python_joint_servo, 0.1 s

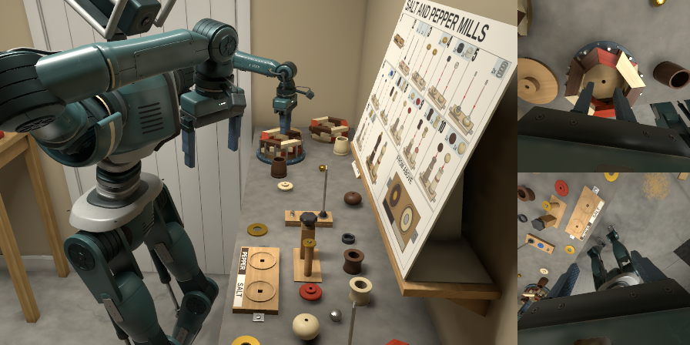R joints 134 51 -108 117 -51 93 -90, 336 -188 334, -10 6 -99, -46 -89 0, 94. L joints 94 104 -104 106 -94 81 -4, 293 542 107, 0 0 -100, -12 -99 0, 36. Torso joints 455. Base. Camera 646 -853 662, -28 85 -45, 95 31 0
right.servo_j([2.345, 0.886, -1.890, 2.039, -0.897, 1.627, -1.567])
right.gripper.move(0.094)
left.servo_j([1.647, 1.813, -1.807, 1.850, -1.636, 1.418, -0.071])
left.gripper.move(0.036)
torso.move(0.455)
base.move(0.000, 0.000, 0.000)

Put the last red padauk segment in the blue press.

right.servo_j([2.291, 0.910, -1.995, 1.960, -0.910, 1.496, -1.271])
left.servo_j([1.643, 1.794, -1.814, 2.046, -1.664, 1.422, 0.311])
